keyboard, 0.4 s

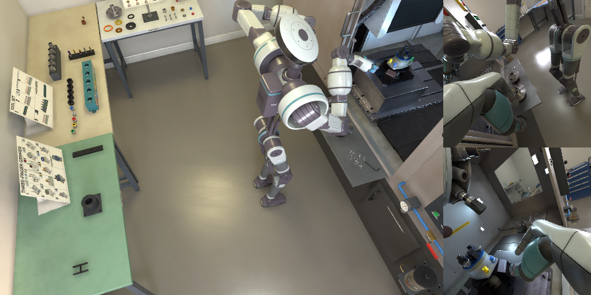R 884 1476 1518, 77 51 39, 45 0 -89, 11, tips 22 36 153, 23 81 155, 9 54 92. L 533 1591 1706, 5 100 2, -34 -1 94, 19, tips 22 -31 153, 23 -85 155, 9 -55 93. Base. Camera 1805, -4 84 53, 100 5 0

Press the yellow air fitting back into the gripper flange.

R> a29 r11 s25 q4 L> x1
